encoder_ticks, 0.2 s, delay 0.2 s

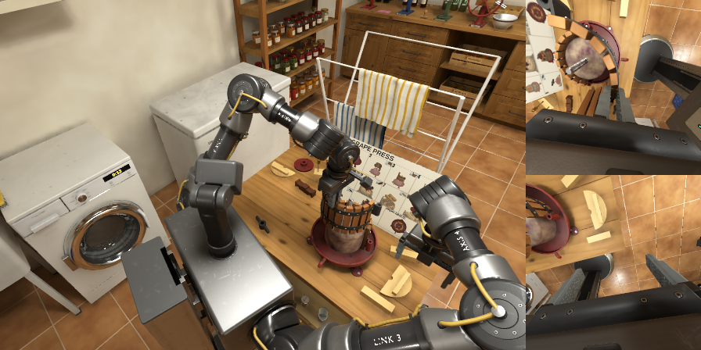R joints 139 34 -116 108 -83 39 -35, 470 -270 1101, 0 0 -100, 21 -98 0, 110. L joints 146 2 -117 101 -53 50 -71, 435 23 1115, 0 0 -100, -99 -11 0, 11. Torso joints 648. Base. Camera -53 -415 1825, 36 64 -68, 84 -53 -6
3630,2431,732,3275,1108,2490,1652,110,3708,2067,718,3200,1445,2620,1242,11,648,0,0,2048

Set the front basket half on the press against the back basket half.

3631,2432,733,3277,1108,2491,1653,110,3628,2062,710,3278,1489,2487,1298,0,648,0,0,2048
